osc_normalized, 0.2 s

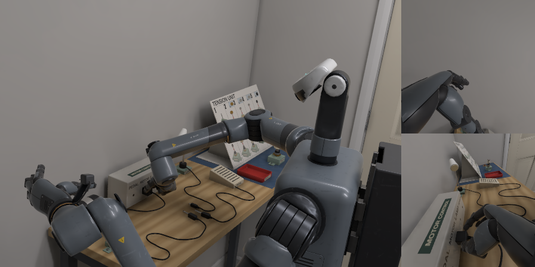R 628 -326 59, 70 -17 -69, -41 -89 -19, 11, tips 14 28 123, 25 67 126, 6 45 63, -14 43 56. L 562 270 357, 21 -97 -14, -98 -20 -7, 96, tips 17 13 122, 29 -106 124, 6 -107 125, -18 -107 121. Base. Camera -39 1118 866, 31 -88 -35, -93 -36 9

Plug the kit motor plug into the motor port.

[-0.131, 0.004, 0.102, 0.001, 0.023, 0.002, 0.61, 0.010, -0.029, 0.001, 0.000, 0.019, -0.002, 0.000, -0.003, 0.032, 0.000, -0.013, 0.032, 0.000, 0.000, 0.000, 0.000, 0.000, 0.000, -1.00, 0.000, 0.000, 0.000, 0.000, 0.000, 0.000, 0.000, 0.000, 0.000, 0.000, 0.000, 0.000, 0.000, 0.000, 0.000]
